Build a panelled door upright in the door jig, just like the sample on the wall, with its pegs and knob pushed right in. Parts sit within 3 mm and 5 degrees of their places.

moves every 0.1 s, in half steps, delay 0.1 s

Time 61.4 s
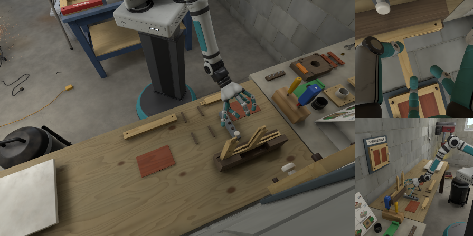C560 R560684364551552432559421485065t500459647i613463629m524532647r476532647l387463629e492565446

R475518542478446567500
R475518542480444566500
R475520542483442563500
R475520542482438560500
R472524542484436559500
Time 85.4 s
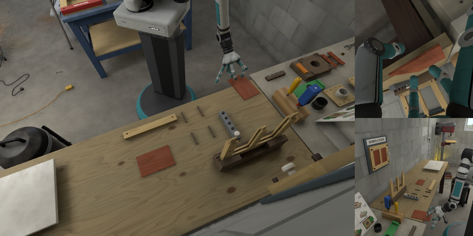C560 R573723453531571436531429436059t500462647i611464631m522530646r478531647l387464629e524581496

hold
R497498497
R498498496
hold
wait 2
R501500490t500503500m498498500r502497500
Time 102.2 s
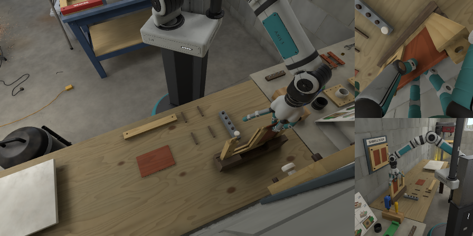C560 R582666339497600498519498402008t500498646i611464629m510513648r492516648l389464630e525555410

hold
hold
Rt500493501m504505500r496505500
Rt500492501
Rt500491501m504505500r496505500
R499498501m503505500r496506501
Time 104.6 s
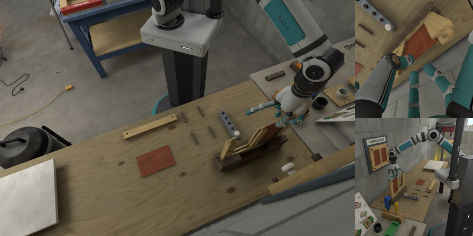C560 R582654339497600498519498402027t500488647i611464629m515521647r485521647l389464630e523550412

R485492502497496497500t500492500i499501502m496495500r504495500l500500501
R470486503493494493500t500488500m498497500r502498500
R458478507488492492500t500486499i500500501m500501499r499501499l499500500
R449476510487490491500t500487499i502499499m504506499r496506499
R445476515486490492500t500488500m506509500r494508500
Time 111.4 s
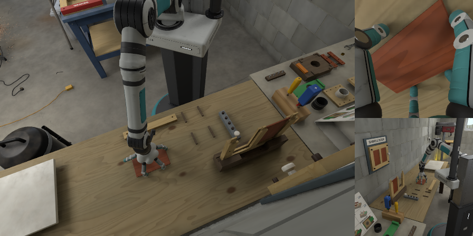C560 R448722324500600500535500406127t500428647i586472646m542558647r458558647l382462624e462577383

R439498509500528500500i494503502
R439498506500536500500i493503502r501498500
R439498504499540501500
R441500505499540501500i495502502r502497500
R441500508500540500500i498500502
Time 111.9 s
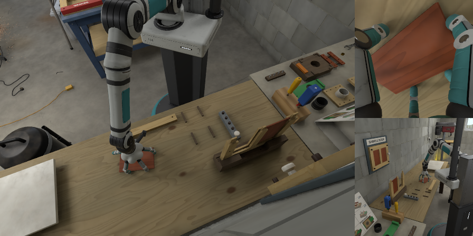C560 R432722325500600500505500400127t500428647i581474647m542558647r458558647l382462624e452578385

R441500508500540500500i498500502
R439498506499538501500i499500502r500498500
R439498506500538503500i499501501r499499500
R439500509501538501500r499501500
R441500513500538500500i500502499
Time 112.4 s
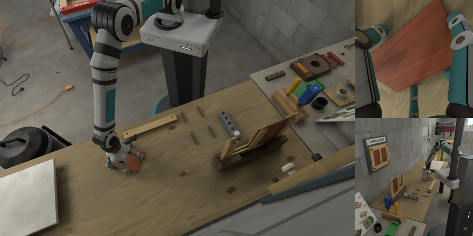C560 R417722326500600500471500404126t500428647i584472647m542558647r459556647l382462624e444581387

R443500518499540501500i503502498r499503500
R444500522500540503500i504501497r498503500
R446498526500538503500i502501498
R449498532500538500500i497501500r499500500
R456498541500540500500i491501503r501498500
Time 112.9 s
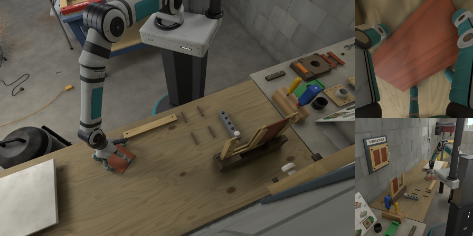C560 R401722331500600500438500422128t500428647i589473644m542558647r457560647l382462624e436584391

R464498548500540500500i489500504
R471498552499538501500i493498504r501497500
R475500556501538501500t500501500i494498503r501496500
R475500556501540501500i494500503r500499500
R475500553501538501500i494503503
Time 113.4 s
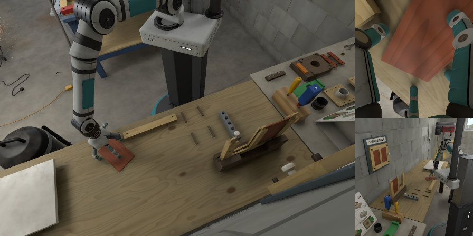C560 R391722345501600500411500454126t500428647i584470646m542558647r458556646l382462624e429580396

R482502543501528501500i495507503r500502500
R488500530501518501500i496510503
R495494514501510501500i496511502
R499486504i498509501m499499500
R501476501i503502498
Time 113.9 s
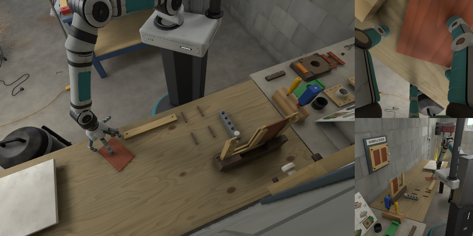C560 R387721353500600499404500473127t500429647i581479649m543558647r458558646l382462624e425576401

R501470501i503495498
R501478501i502493498
Ri501494499
hold
hold
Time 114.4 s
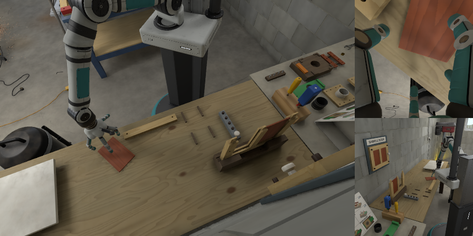C560 R387717353500600500404500472126t500429647i584474647m542558646r458558646l382462624e427573402

Ri500499500
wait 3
R513492480500484500500t500501500i529490483m499499500r501498500l505501505
R530482456500466500500t500506501i527491484m497496501r503495501l506502506
R546474439500452500500t500501500i524492484m499499500r501498500l505501505
R554472430500444500500i510497492
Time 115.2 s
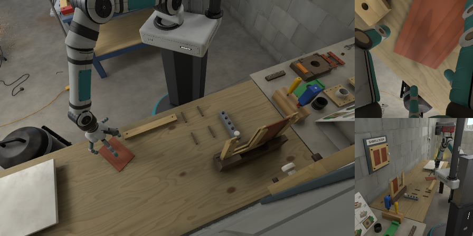C560 R390715348500600500408500460124t500430647i603466637m541557647r459556647l385463627e429573400

R560480430500442500500r499501500
R554492439500446500500r499501500
R533514465500468500500
R511530491499490499500
R500524503
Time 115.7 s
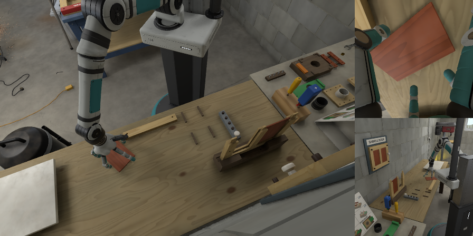C560 R404714332500600501436500423123t500430647i613463629m541556647r459556647l387463629e438575393

hold
hold
hold
Rt500498500i504499495m501502500r499502500l497499496
Ri496501504
Rt500499500i488504510l498500498
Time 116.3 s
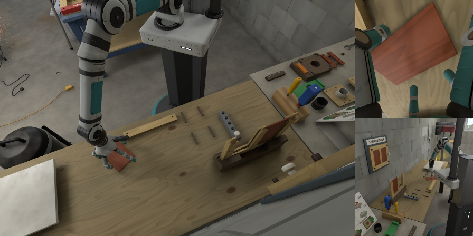C560 R404716332500600500436500423124t500430647i613463629m541556647r459556647l387463629e437577392

Ri488504510l502501501
Ri491503507l502501502
Ri498501501
hold
Ri503499498
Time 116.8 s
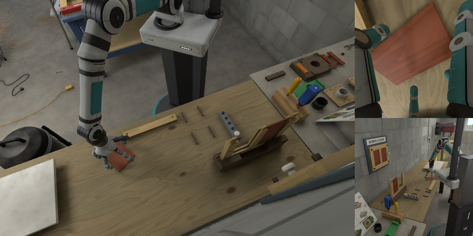C560 R404716332500600500436500423126t500429647i598468642m542558647r458558647l388464629e437577392

hold
hold
R500500500i501499499
R500500497
hold
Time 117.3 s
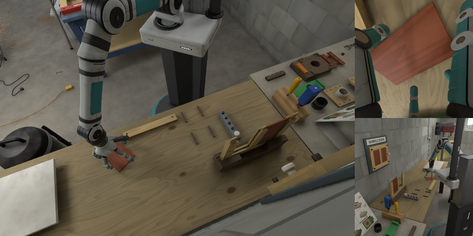C560 R404716332500600500436500423126t500429647i599468640m542558647r458558647l388464629e437578392

R499502501i502499498
R500508503
R500512503i504499497
R500516503i505499497
R500518503
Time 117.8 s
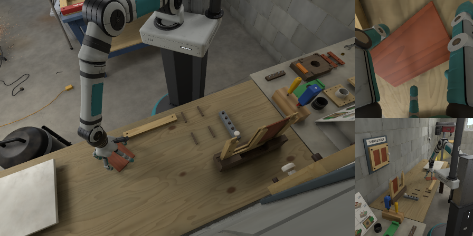C560 R404717331500600500436500423126t500429647i596468643m542558647r458558647l388464629e437579391

R499516501
R499512501i501500499
R493508507500508500500
R486502515500518500500i498501501
R471498525500534500500i495501503
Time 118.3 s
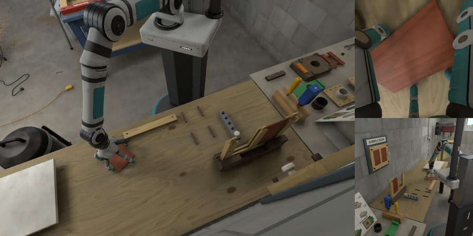C560 R403722332500600500434500425126t500429647i599468641m542558647r458558647l388464629e436583391

R460498534500546500500i494502503
R456498538500552500500i494502503r499500500
R457498537500552500500
R456500538500542500500i495501502r498498500
R458500540500532500500i494502502
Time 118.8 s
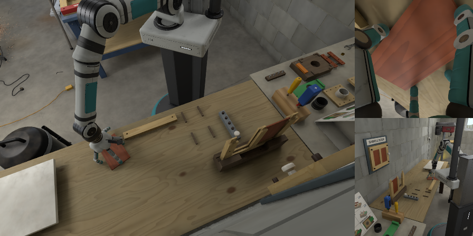C560 R393722340500600500409500458127t500428647i593470644m542558647r458558647l388464629e430582395

R458500540500518500500t500501500i494502503
R460500540t500502500i493502503r499498499
R470500532t500503500i491502503r500499499
R481498521i492501503r502500500
R490490510i494501502r503501500
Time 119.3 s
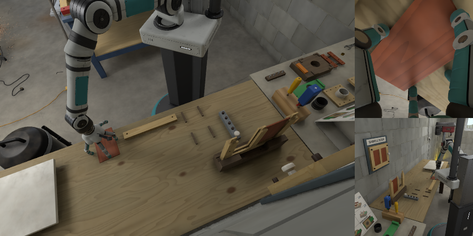C560 R382722349501600500404501472127t500429647i587472646m542558647r456557646l388464629e424581400

R497484503i495501501r502501501
R500476500t500499500i501501499r500501500
R501470501t500498500
R501478501r499500500
hold
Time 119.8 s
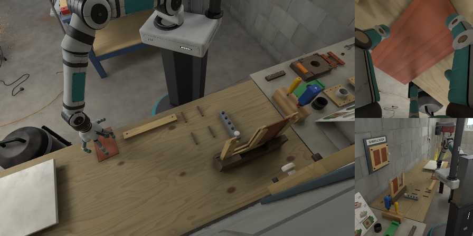C560 R381718350500600500404500472126t500430647i581473647m542558647r458558646l388464629e424577401

hold
hold
R516494485500484500500t500502500i529490482m499498500r501498500l499500500
R529492469499470501500t500504500i528490483m498497500r502497500
R522494477499478501500t500501500i525492484m499499500r501499500
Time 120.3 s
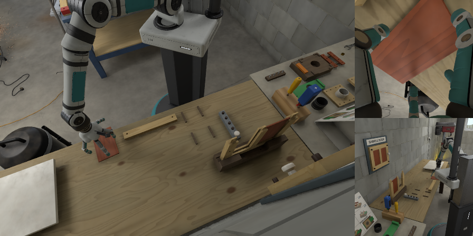C560 R383716348500600500407500464126t500429647i596469641m541557647r458557646l387463629e425577401

R508496494500492500500
Rt500499500
hold
Rt500498500i500499499m501501500r499501500l496498495
Ri491502507
Ri487504510l496498495
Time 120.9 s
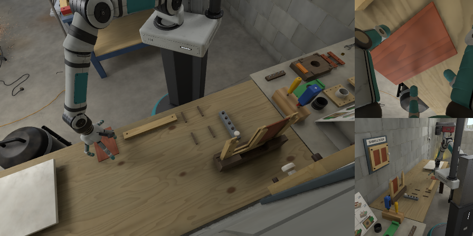C560 R385716346500600500409500458124t500430647i613464629m541557647r459557646l387463629e427576399

Ri487504510m501501500l495499495
Ri487504509
Ri487505508
Ri487504507l498499498
Ri490503505
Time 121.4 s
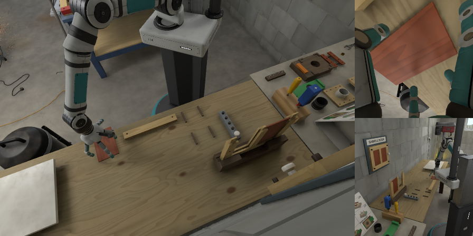C560 R385716346500600500409500458126t500428647i596469642m542558647r458557646l382462624e427576399

Ri493502503
Ri495502501l501500501
hold
hold
R497500500
R499500499
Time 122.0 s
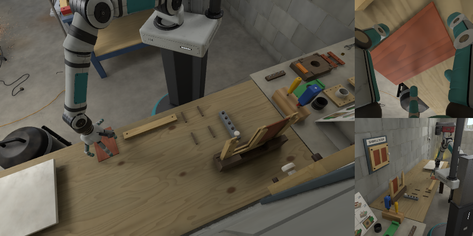C560 R385716346500600500409500458126t500428647i583473647m542558647r458557646l383462624e427576399

R500500500
R500500500
R499506501
R500512503
R500516503
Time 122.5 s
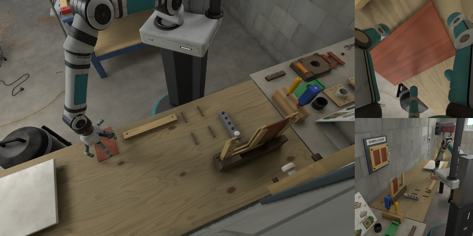C560 R385717346500600500409500458126t500428647i583473646m542558647r458557646l383462625e427578399

R501518501
R501518501
R500512503
R495506512500504500500
R492502520500508500500
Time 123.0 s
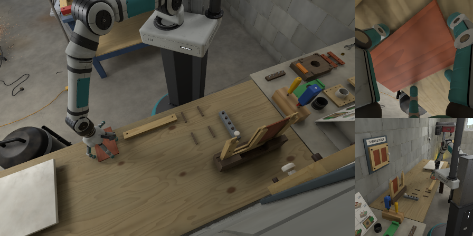C560 R385722346500600500409500458126t500428647i583473646m542558647r458557646l383462625e426581398

R491500527500510500500
R491498527500510500500i498500502
R494492516500508500500i497501503
R497484506i495501503
R501474501
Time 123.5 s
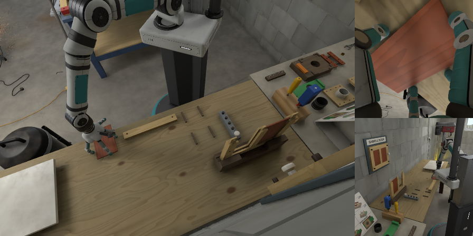C560 R383722351500600500406500465126t500428647i585472646m542558647r458557646l383462625e424580400

R501470501i499500500
R501480501i502500499
Ri503499498
hold
hold
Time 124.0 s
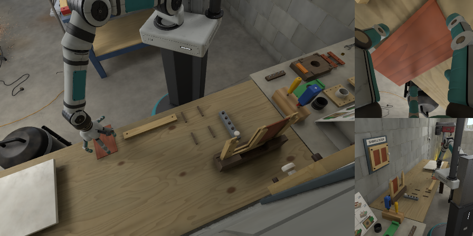C560 R383717351500600500406500466126t500428647i583473648m542558647r458557646l383462625e425576401

R498486511498486496500t500502500i530490482m499499500r502498500l504502505
R494474521497472489500t500505500m497496500r504495500
R491464527494460486500t500509500m495493500r506493500l504501504
R490458529491452483500t500511500m494491500r506491500
R491452527484448482500m493490500r507491500
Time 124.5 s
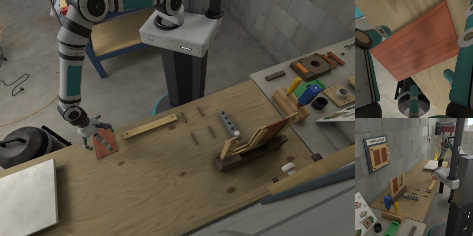C560 R382713354506600499412504453121t500431647i608464633m540556647r460555646l387464629e423573405

R492452526480448484500t500506500i502500498m493490500r507490500
R495456523477448484500t500504500m493490500r507490500
R498464520474448487500t500505500m493490500r507490500
R499472518468452490500t500507500m493490500r507490500
R499480518464454491500t500509500m493490500r507491500
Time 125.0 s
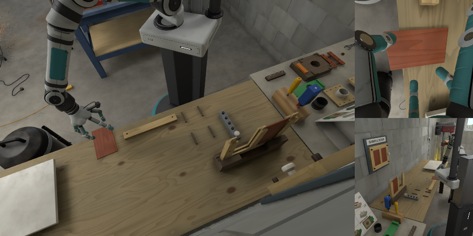C560 R380700360525596487450501413088t500443647i610464631m530541647r471540646l389464631e418566414

R498490517460456496500t500510500m497496500r503496500
R499500516459460500500t500511500m497496500r503496500
R499512516458464504500m499500500r500499500
R498520517458468507500t500506498i502499498m495493498r504494498l499500499
R495530520458472513500t500501500i503499497m499499500r501499500l498500498
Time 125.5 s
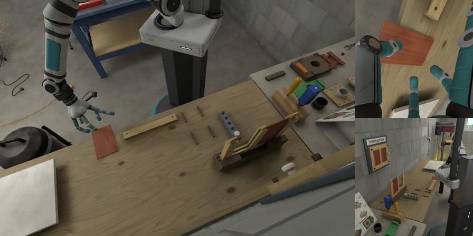C560 R380699364537586465487467406065t500458647i610464632m523532647r477532646l389464631e412567422

R492538523460476517500t500503500
R491542524461478521500t500508499i501500499m497496499r503496499l499500499
R488546524463482525500t500500501i502499498m501501500r499501500l498499498
R487554526468486528500t500501500m499499500r500499500
R488560527474488528500t500497501i504499496m502503501r498503501l496499496
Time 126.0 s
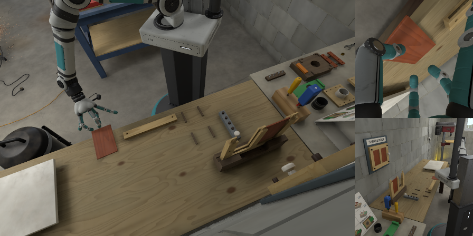C560 R377710369534574442515435425054t500465646i610465632m520528646r480528645l390465632e404576428

R492556517485494516500i503499497
R499544507495498506500m501501500l497499497
R501524501l497499497
hold
hold
